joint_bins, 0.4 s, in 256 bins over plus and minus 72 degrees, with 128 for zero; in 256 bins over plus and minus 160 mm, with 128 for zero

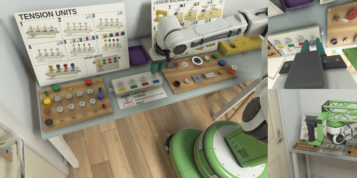R joints 136 96 -106 132 84 -75 84, 396 -404 77, 0 1 -100, -100 -5 0, 27. Torso joints 373. Base. Camera 722 42 704, -26 -49 -83, -95 30 12

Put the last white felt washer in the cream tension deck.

127 124 123 126 122 129 128 58 128 128 128 128
